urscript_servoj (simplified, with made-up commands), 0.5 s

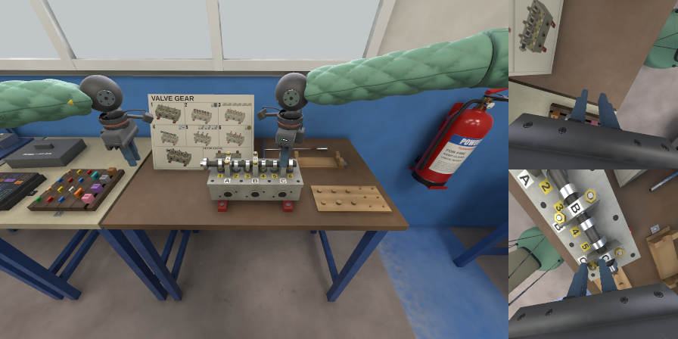R joints -64 141 68 120 104 -75 4, 640 -93 162, 0 0 -100, 95 -31 0, 21. L joints 117 68 -115 118 -82 85 -37, 657 389 151, 0 -1 -100, -100 -9 0, 21. Torso joints 562. Base. Head 0 39. Camera 147 2 532, 77 0 -64, 0 -100 0
right: servoj([-1.1252, 2.4588, 1.1829, 2.1009, 1.8188, -1.3165, 0.0634])
right: rq_move(206)
left: servoj([2.0378, 1.1881, -2.0133, 2.0652, -1.4258, 1.4798, -0.6450])
left: rq_move(207)
set_torso([0.562])
set_base([0.000, 0.000, 0.0000])
set_head([0.0000, 0.6815])

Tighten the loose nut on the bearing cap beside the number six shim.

right: servoj([-1.1652, 2.4468, 1.2286, 2.1029, 1.7942, -1.3481, -1.0180])
right: rq_move(207)
set_torso([0.563])
set_base([0.000, 0.000, -0.0002])
